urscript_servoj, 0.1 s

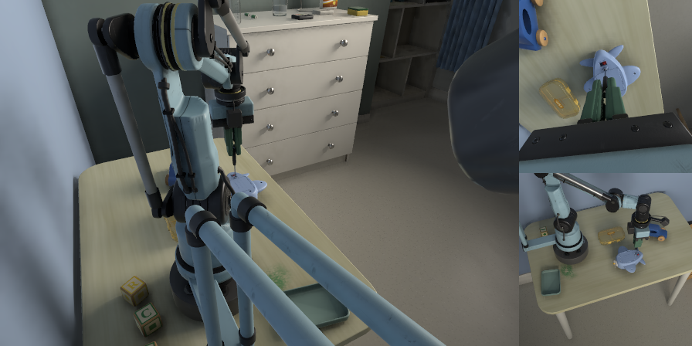R joints -59 -8 114 0 90 160, 151 252 141, 0 0 -100, 98 -19 0, 9. Camera -97 -412 526, 36 76 -54, 90 -44 -1
servoj([-1.0333, -0.1400, 1.9944, -0.0008, 1.5671, 2.7971])
rq_move(231)

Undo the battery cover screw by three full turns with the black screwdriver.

servoj([-1.0343, -0.1362, 2.0034, -0.0018, 1.5670, 2.7982])
rq_move(243)
